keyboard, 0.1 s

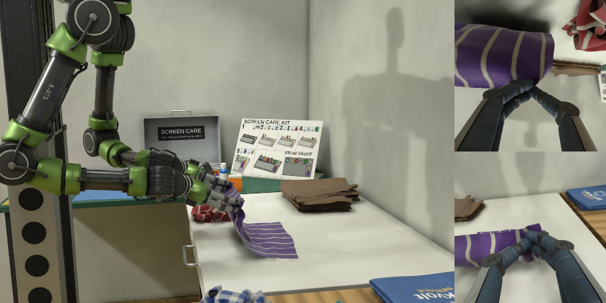R 13 377 1326, 91 41 13, 14 0 -99, 0, tips 0 -5 145, 12 2 146, -12 6 147. L -19 376 1553, 91 40 13, -14 0 99, 0, tips 0 5 145, 12 -4 145, -12 -6 146. Base. Camera 1326, 0 17 99, 100 2 0

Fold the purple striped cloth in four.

R> d1 j1 L> d2 j1
